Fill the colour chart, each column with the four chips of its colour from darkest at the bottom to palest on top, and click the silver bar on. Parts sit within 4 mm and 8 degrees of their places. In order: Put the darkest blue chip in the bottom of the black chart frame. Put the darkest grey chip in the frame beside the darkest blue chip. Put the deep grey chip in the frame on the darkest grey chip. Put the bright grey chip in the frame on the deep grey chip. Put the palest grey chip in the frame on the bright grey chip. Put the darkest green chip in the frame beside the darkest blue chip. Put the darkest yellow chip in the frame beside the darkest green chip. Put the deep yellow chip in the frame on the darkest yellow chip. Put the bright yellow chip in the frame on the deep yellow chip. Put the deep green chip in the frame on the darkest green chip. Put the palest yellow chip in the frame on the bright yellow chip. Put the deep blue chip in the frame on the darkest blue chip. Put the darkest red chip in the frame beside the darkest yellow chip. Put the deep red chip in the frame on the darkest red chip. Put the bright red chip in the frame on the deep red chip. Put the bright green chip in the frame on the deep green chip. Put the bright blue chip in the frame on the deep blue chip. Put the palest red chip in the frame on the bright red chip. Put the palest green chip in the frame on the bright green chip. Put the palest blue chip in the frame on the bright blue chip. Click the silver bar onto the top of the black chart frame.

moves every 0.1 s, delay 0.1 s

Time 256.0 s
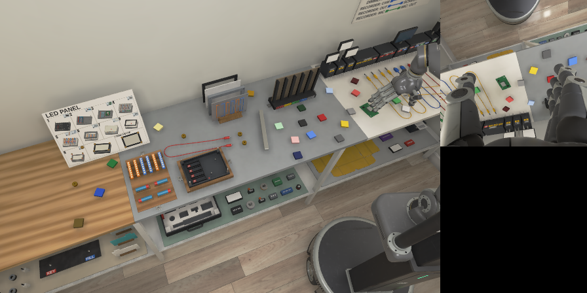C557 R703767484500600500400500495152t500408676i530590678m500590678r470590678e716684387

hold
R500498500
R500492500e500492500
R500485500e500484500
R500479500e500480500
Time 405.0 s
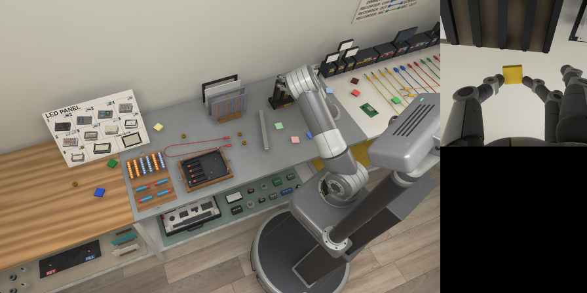C557 R597771534461500592408503461036t500469676i530601673m500528678r470601673e573690440

R495509512503502503500
R497505506502501502500
R499502503
hold
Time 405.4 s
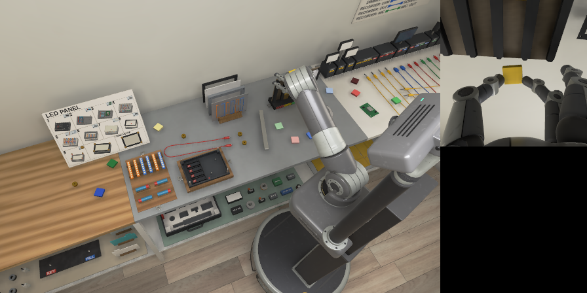C557 R595775538463494593407500463036t500469676i530601673m500528678r470601673e573696445

hold
hold
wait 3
R500504502500500499500
R500507503
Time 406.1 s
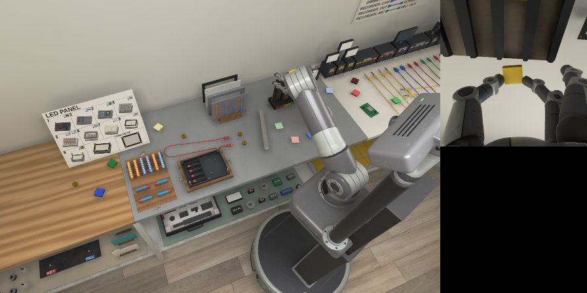C557 R595775539463494593407501463036t500469676i530601673m500528678r470601673e573697445

R500508503
R500506501
R499503499500499501500
R498501499499499502500
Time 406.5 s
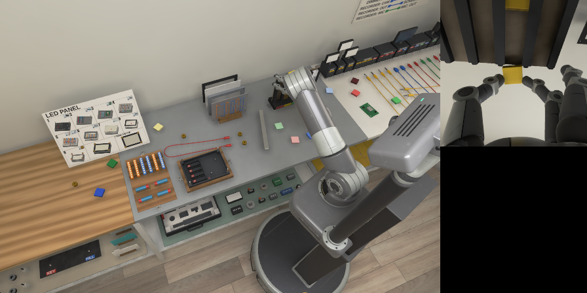C557 R595778540463495593407501463036t500469676i530601673m500528678r470601673e573699447

R500501501497500507500
R502502502496500511500
R502502502497499508500
R500501502
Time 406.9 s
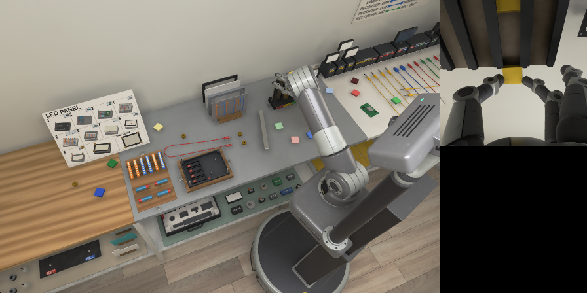C557 R595779540463494593408489463036t500469676i530601673m500528678r470601673e576698448

R499502502499500500500
R499503501498500499500
R500503500
R500502500
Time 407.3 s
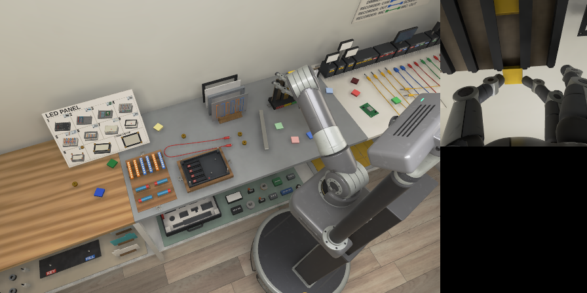C557 R595779541463496593408488463035t500469676i530601673m500528678r470601673e576699449

hold
Rt500505499i500499500m500495499
Rm500497500
Rt500504500
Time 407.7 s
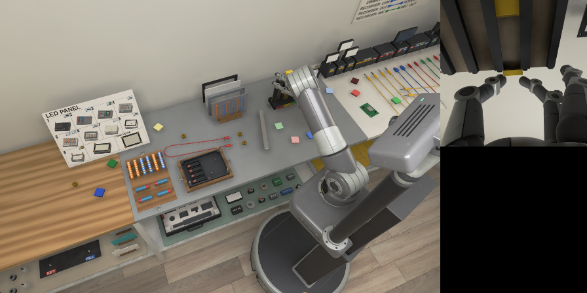C557 R595780541463496593408488463025t500473675i530600674m500521676r470601673e576699449

Rm500498500
Rt500504500m500498500
Rm500497500
Rt500504499
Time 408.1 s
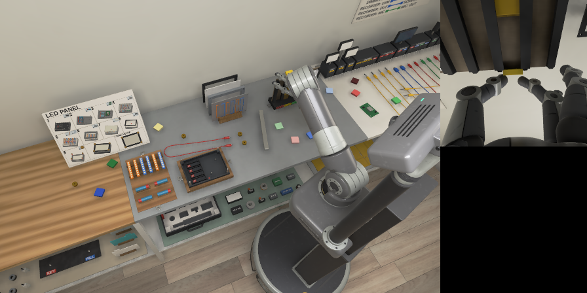C557 R595780541463496593408488463019t500476675i530600673m500519676r470601673e576699449

R500500500m500497500
Rt500503500m500497500
Rt500503500
Rt500503500m500498500
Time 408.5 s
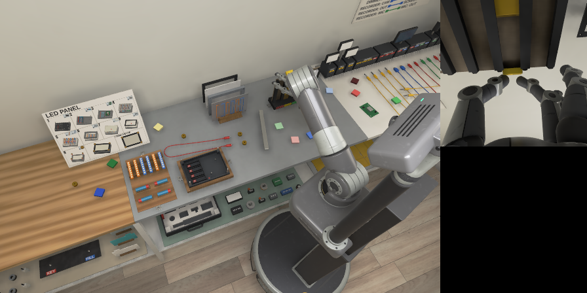C557 R595780541463496593408488463013t500479675i530600673m500515676r470601673e576699449

Rt500503500m500498500
Rt500503500m500498500
hold
hold
Rt500502499
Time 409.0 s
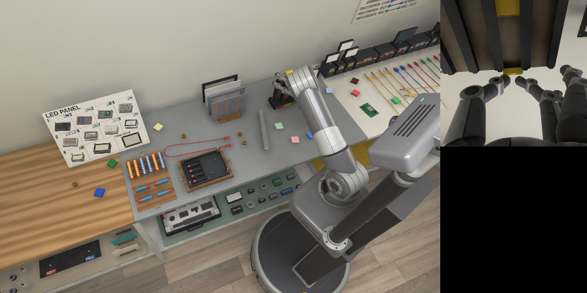C557 R595780541463496593408488463009t500481675i530600673m500513676r470601673e576699449

hold
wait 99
R500498498
R501495497t500497500i500506497m500505501r500505498
R500495498496500499500t500487501i500516490m500516502r500514491
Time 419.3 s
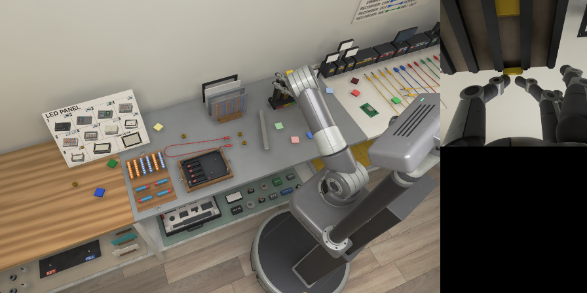C557 R595779541463496593408488463008t500481675i530600673m500513676r470601673e576698448

R500496499492500497500t500479501i500517489m500524502r500516490
R500495499488500495500t500481501i500515489m500521501r500516489
R501494499485500494500i500510493r500512490
R500493499483501494500i500506495r500507494
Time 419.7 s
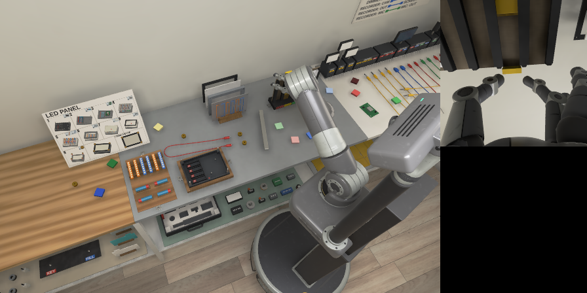C557 R595778540462508592408488464045t500465676i530616663m500533678r470617663e572693442

R499493501482501494500i500505497r500503497
R499494502482500494500r500505496
R499494503482500494500
R498495504482501493500r500503497e492489479
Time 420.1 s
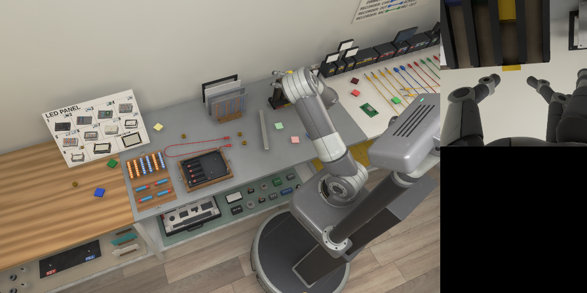C557 R595776540464534587407488466055t500460676i530624657m500538678r470622660e568684430

R497496504483501493500e494492483
R497497504483500493500e499493488
R499497505482500493500e501495493
R499496505482501493500e500498498
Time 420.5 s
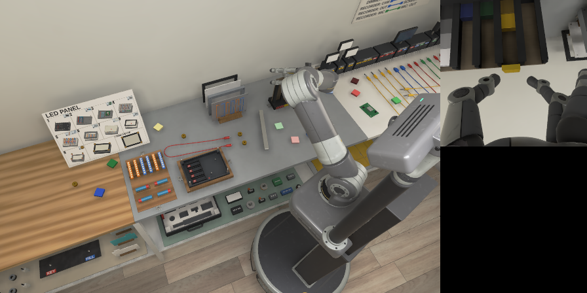C557 R594774541469559575405489470056t500460676i530624657m500538678r470624657e566680423

R497497505483501494500e499502503
R498498504485500494500
R499499503488500495500
R500500502492500497500
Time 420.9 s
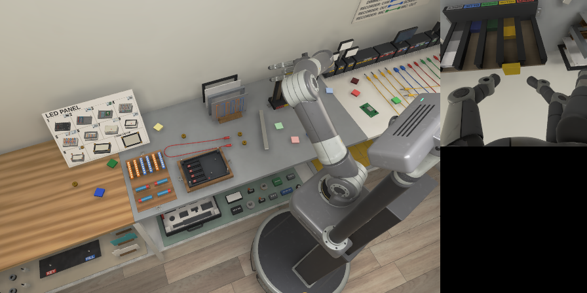C557 R594773543476578558404491473056t500460676i530624657m500538678r470625657e566681423

R500500501495500498500
R500500500
hold
hold
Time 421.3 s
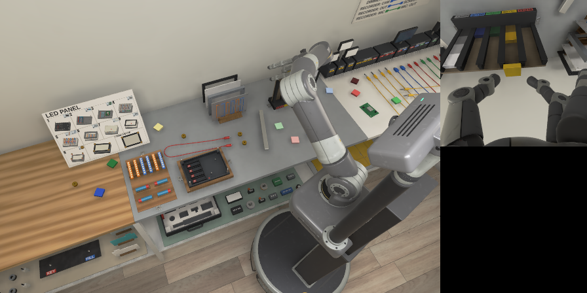C557 R594773544479583552404492474056t500460676i530624657m500538678r470625657e565683425

hold
hold
R499500502497500499500
R498499504493500498500
R497500506489500497500
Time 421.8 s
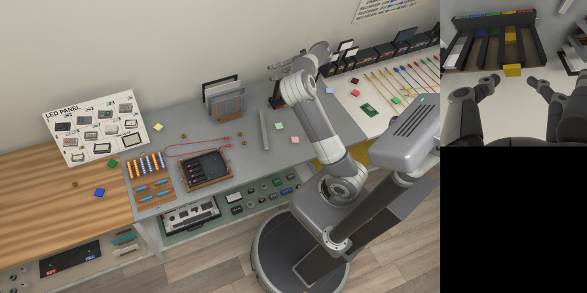C557 R594773544480584550404493474056t500460676i530624657m500538678r470625657e565683426

R497500507487500495500
R497500508485500495500
R497501508485501495500
R499503507485501494500
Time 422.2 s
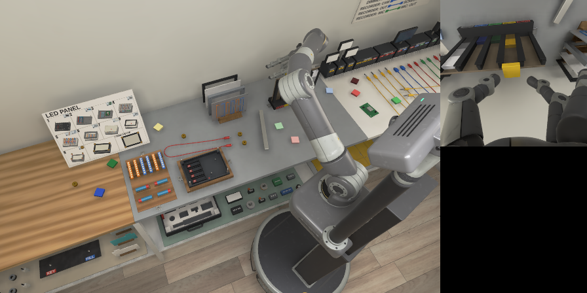C557 R592773546486593533403494475056t500460676i530624657m500538678r470625657e567689434

R498504506485500495500
R498505506485500495500
R499506505486500495500
R499506503490500496500
